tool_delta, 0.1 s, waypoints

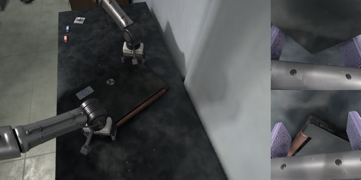R -136 725 297, 0 100 0, -99 0 10, 94. L -9 731 707, 0 100 0, -99 0 10, 94. Base. Camera 755, 0 82 58, 100 0 0

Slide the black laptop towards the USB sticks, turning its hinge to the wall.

R492495510500500499500 L505499505500500499500 B500500500
